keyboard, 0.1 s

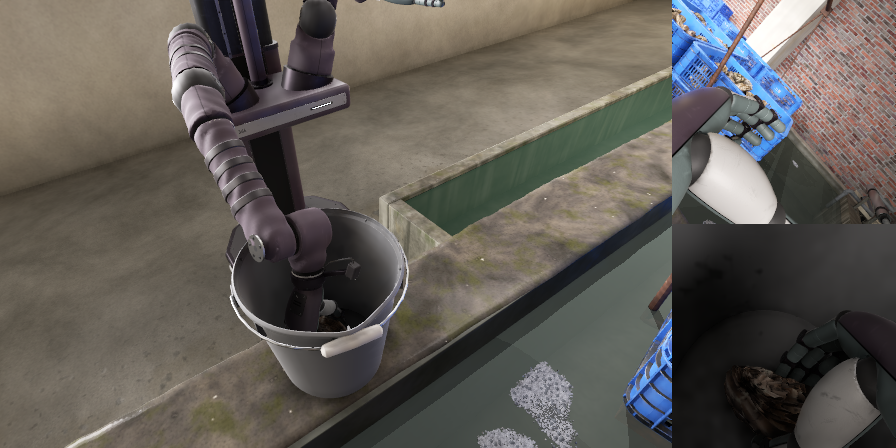R -63 654 430, 32 93 18, -51 32 -80, 50, tips 14 7 140, 21 71 140, 4 73 140, -13 76 136, -27 75 121. L 125 111 837, -12 8 -99, -99 9 13, 114, tips 15 24 137, 21 -109 141, 4 -109 141, -13 -110 136, -28 -111 118. Camera 685, -6 64 77, 100 9 0

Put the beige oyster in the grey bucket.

R> x15 thumb 0 -5 1 index 0 3 1 middle 0 2 1 ring 0 1 0
